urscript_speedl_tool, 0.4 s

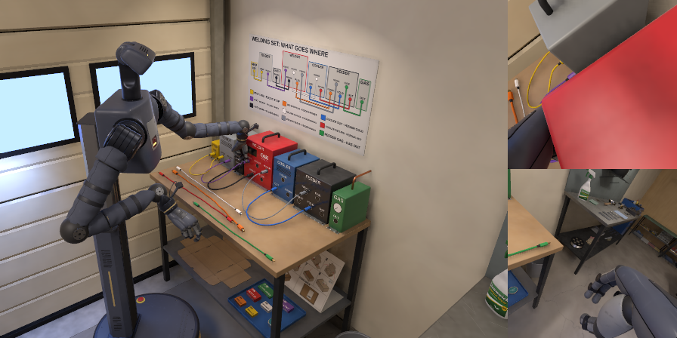R -212 953 1332, 16 98 10, 86 -9 -50, 23, tips 15 28 124, 24 66 126, 6 66 125, -10 41 66, -22 39 60. L -19 996 2140, 34 91 -26, 58 -41 -70, 9, tips 11 -35 124, 22 -60 126, 6 -60 126, -10 -43 56, -22 -42 51. Base. Camera 1938, 1 44 90, 100 -3 0

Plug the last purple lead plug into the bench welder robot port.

speedl(in_tool([0.000, 0.000, 0.000, 0.00, 0.00, 0.00]), a=5) # right
rq_move(194) # right
set_thumb([0.000, 0.000, 0.000]) # right
set_index([0.000, 0.000, 0.000]) # right
set_middle([0.000, 0.000, 0.000]) # right
set_ring([0.000, 0.000, 0.000]) # right
set_little([0.000, 0.000, 0.000]) # right
speedl(in_tool([-0.033, -0.010, -0.005, 0.00, 0.00, 0.00]), a=5) # left
rq_move(255) # left
set_thumb([0.001, 0.019, 0.013]) # left
set_index([0.003, -0.010, 0.005]) # left
set_middle([0.001, -0.007, 0.002]) # left
set_ring([0.000, 0.000, 0.000]) # left
set_little([0.000, 0.000, 0.000]) # left
set_base([0.000, 0.000, -0.002])
